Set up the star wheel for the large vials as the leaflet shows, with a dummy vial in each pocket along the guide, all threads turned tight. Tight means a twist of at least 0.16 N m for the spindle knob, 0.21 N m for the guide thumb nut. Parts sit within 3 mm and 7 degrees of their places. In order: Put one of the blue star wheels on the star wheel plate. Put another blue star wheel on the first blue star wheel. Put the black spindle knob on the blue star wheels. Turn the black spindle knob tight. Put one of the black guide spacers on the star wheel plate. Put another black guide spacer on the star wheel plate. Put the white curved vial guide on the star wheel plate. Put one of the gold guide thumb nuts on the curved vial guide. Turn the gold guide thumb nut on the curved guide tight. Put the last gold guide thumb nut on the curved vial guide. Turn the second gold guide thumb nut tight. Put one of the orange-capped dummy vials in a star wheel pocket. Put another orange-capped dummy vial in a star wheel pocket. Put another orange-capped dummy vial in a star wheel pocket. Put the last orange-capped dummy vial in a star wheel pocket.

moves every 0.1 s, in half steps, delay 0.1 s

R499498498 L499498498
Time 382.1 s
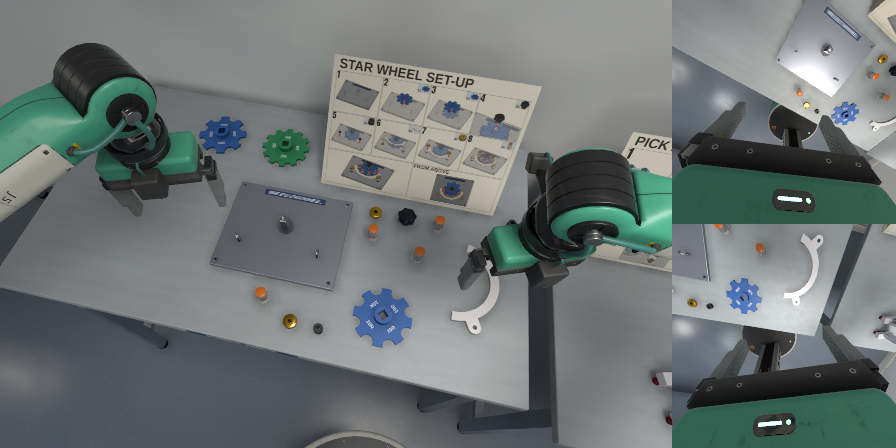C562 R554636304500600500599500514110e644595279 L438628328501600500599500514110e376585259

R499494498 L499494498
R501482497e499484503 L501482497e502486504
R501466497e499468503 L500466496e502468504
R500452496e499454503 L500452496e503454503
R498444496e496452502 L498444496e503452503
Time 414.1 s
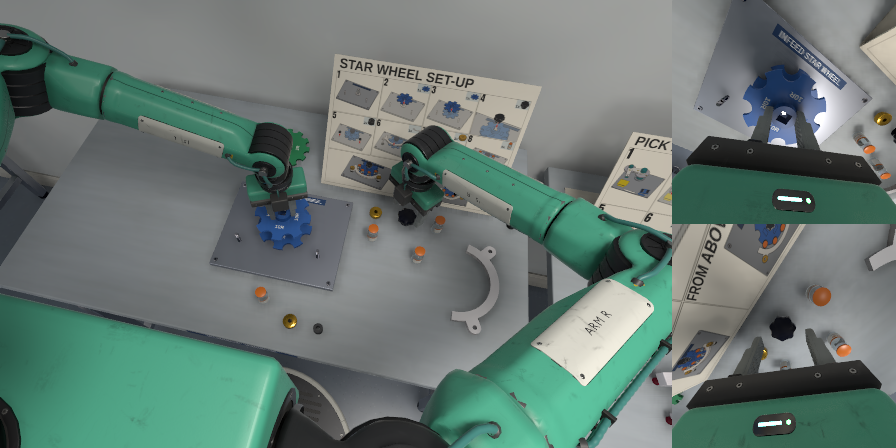C562 R534696365500600500557500418062e585610292 L466692360500600500598500521032e381600365

L497512499
L497508497
L497508497
hold
hold
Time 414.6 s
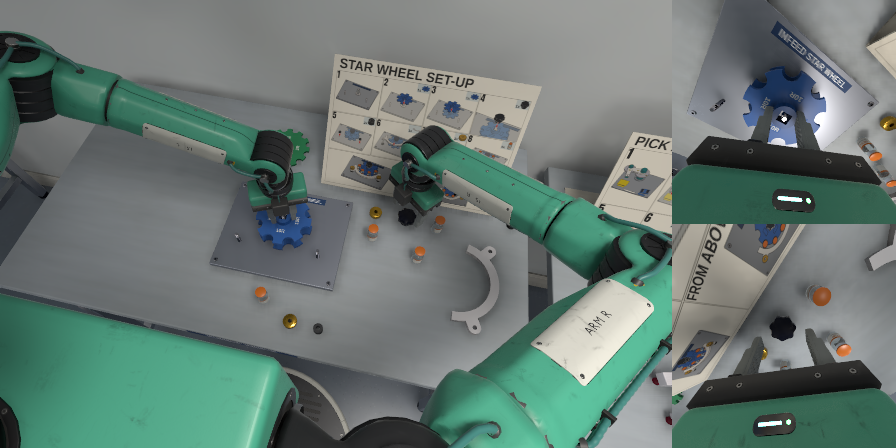C562 R534696365500600500557500418062e585610292 L466695360500600500598500521032e381602365

L498498496
hold
R497500499 L498500496
R501512502 L499508498
R503526503 L497516497
R503536501 L497512497
R500538500
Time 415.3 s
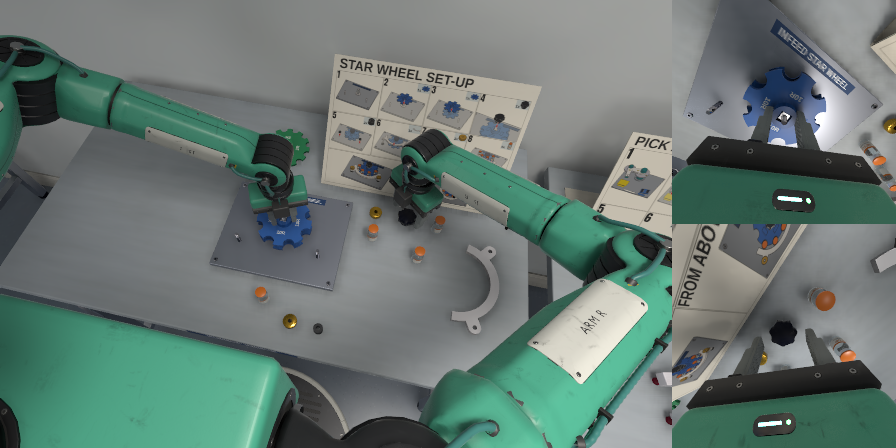C562 R535701366500600500557500418062e584613293 L466697360500600500598500521032e381603364

R497532499
R499526498
R499518498
R499512498
R497506499
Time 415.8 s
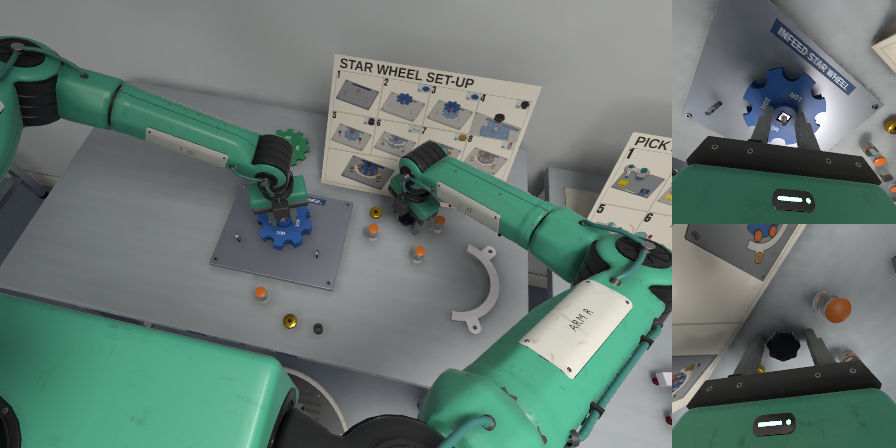C562 R535708366500600500557500418062e583616293 L466697360500600500598500521032e381603364

hold
hold
R498504496500500500460
R498504496500500500460
R498504496500500500460
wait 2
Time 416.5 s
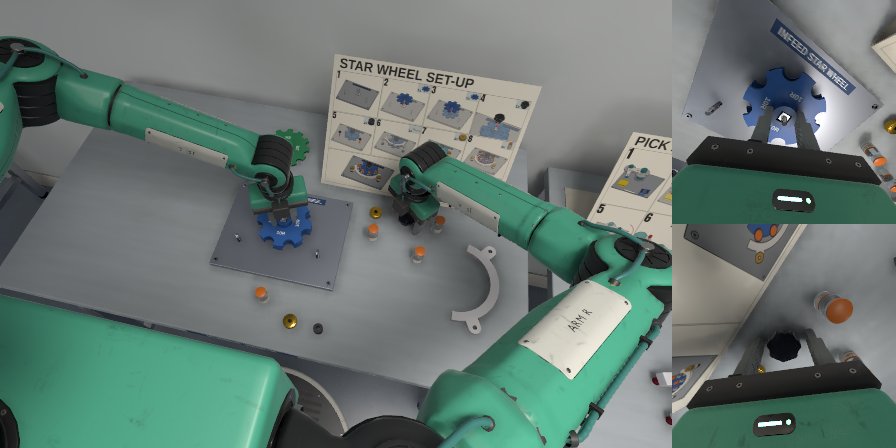C562 R535707366500600500557500418050e583616293 L466697360500600500598500521032e381603364

R498504496500500500460
R497504499500500500490
R497504499500500500490
R497504499500500500490
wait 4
L499500498500500500518
hold
L497500499
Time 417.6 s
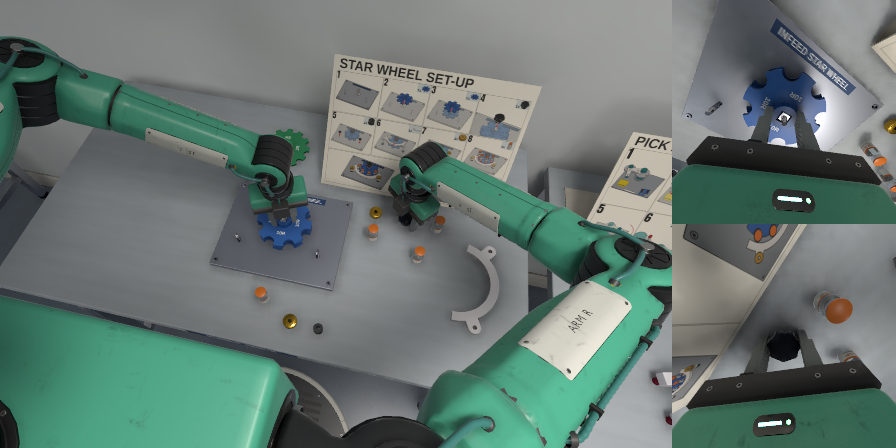C562 R535708366500600500557500418041e583616293 L466698360500600500598500521050e382604364

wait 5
L500498500
hold
hold
hold
L499468498
L502440490500498500491
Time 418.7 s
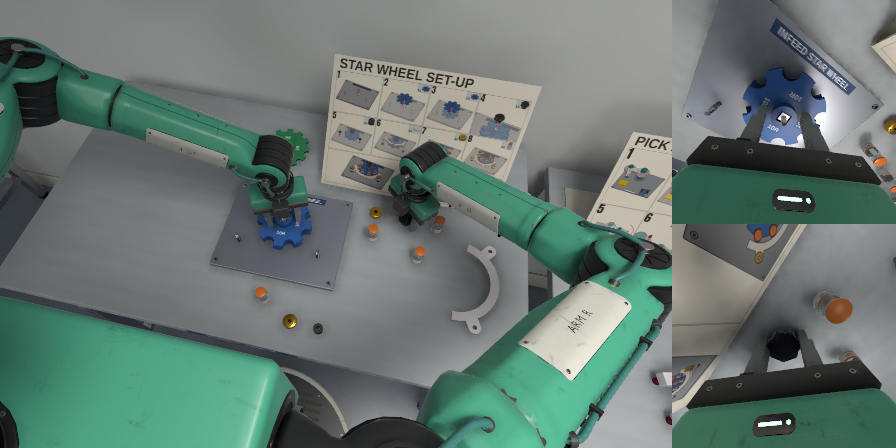C562 R535708366500600500557500418041e583616293 L466695360500600500598500521050e381602365

L511436459500496500500
R497498497 L522456424500492500500
R498472496 L532474404500490500500
R497440497500498500500e509468501 L534490395500492500500e558504498
R490410498500490500500 L534498390500492500500e562512493
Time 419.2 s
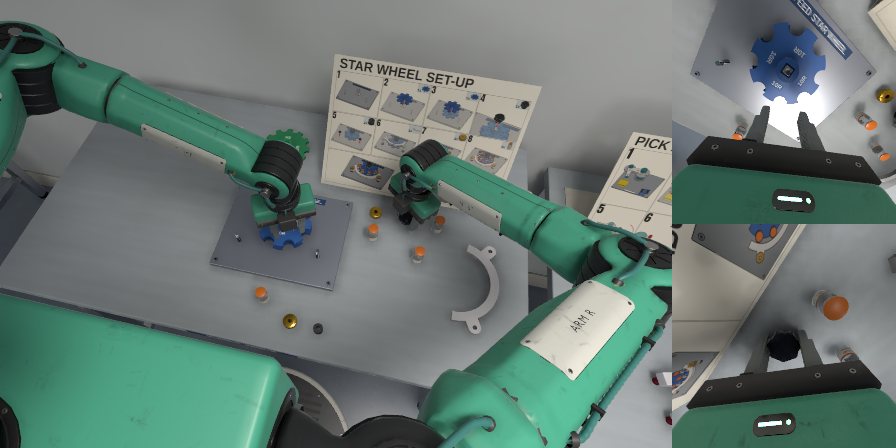C562 R535702366500600500558500418041e584613293 L473685341500600500596500528041e389598365

R475402497499476498500 L533500391500492500500e565518490
R444420495499456498500 L531500394500492500500e566522487
R413446493500440500500 L534502395500490500500e573524483
R395474492500436500500 L534510395499490498500e577530477
R390488490500440500500 L533522402499492498500
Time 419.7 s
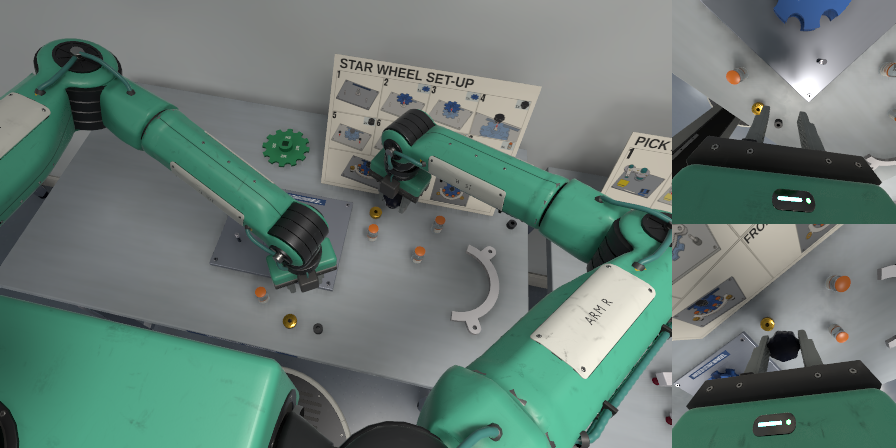C562 R519685365500600501586500449041e582605299 L482686313500600501593500536041e408604361

R388496491498442501500 L523544425500494500500
R388498491500442500500 L513562453500496500500
R388500491500442500500 L503560477
R388498491500442500500 L499542492499498498500
R390498490500442500500 L498522501
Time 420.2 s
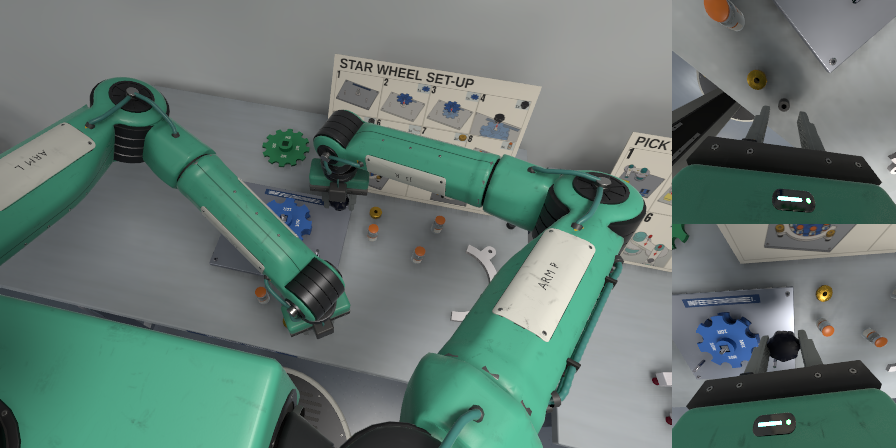C562 R489684363500600500600500500041e567607314 L486699302500600500592500539041e417614355

R390500490500442500500
R398500490500446500500
R410500492500452500500
R437510494500466500500 L497498499
R464518496500480500500
